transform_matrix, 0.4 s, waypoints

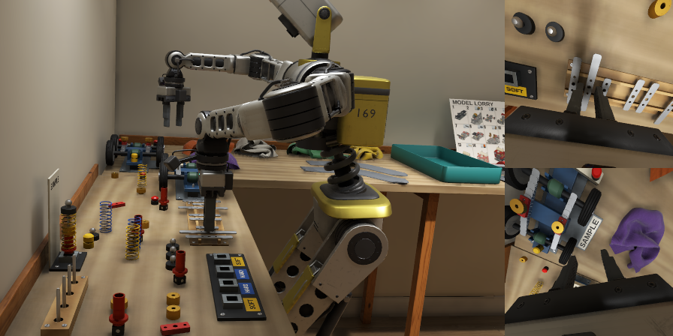R 430 -459 151, 0 0 -100, -68 -73 0, 44. L 291 244 34, -1 0 -100, 9 -100 0, 21. Base. Camera 291 1311 384, -8 -98 -21, -100 6 7
right matrix: 0.732 -0.682 0.001 0.430 -0.682 -0.732 0.004 -0.459 -0.002 -0.003 -1.000 0.151; gripper: 0.044
left matrix: 0.996 0.092 -0.007 0.291 0.092 -0.996 0.002 0.244 -0.007 -0.003 -1.000 0.034; gripper: 0.021
base: 0.000 0.000 0.000

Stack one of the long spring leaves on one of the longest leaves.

right matrix: 0.732 -0.682 0.001 0.430 -0.682 -0.732 0.004 -0.459 -0.002 -0.004 -1.000 0.151
left matrix: 0.996 0.093 -0.006 0.291 0.093 -0.996 0.002 0.243 -0.006 -0.002 -1.000 0.023
